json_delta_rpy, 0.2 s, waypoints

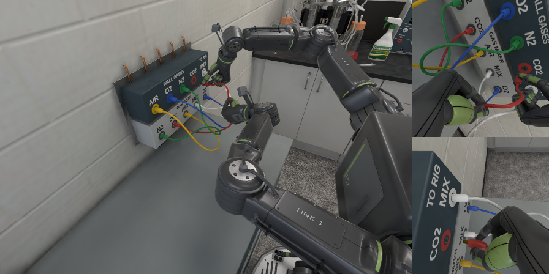R 598 -378 281, 68 29 -68, -27 -75 -60, 2, tips 16 36 124, 16 62 125, 7 45 63, -10 42 56, -22 41 51. L 481 -322 252, 35 -94 -6, -74 -31 59, 0, tips 15 -44 125, 18 -52 126, 7 -45 63, -11 -43 56, -22 -42 51. Base. Camera 306 371 694, 28 -69 -66, -94 -35 -4

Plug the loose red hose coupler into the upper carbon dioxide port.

{"right": {"position": {"x": 8.9, "y": -4.0, "z": 2.2}, "rotation": {"roll": -1.5, "pitch": -4.4, "yaw": 0.6}, "grip": 0.00, "thumb": {"thumb_x": -1.0, "thumb_y": 11.0, "thumb_z": -4.0}, "index": {"index_x": 1.9, "index_y": -11.0, "index_z": -3.5}, "middle": {"middle_x": 0.0, "middle_y": 0.1, "middle_z": 0.0}, "ring": {"ring_x": -1.0, "ring_y": 1.0, "ring_z": -1.0}, "little": {"little_x": 0.3, "little_y": 0.0, "little_z": -0.1}}, "left": {"position": {"x": 8.5, "y": -4.6, "z": -3.6}, "rotation": {"roll": 0.2, "pitch": 1.2, "yaw": -1.0}, "thumb": {"thumb_x": 2.0, "thumb_y": -22.7, "thumb_z": -9.4}, "index": {"index_x": 2.8, "index_y": 23.6, "index_z": -11.0}, "middle": {"middle_x": 0.0, "middle_y": 0.7, "middle_z": 0.7}, "ring": {"ring_x": 0.2, "ring_y": 0.3, "ring_z": 0.0}, "little": {"little_x": 0.8, "little_y": 0.9, "little_z": 0.7}}}
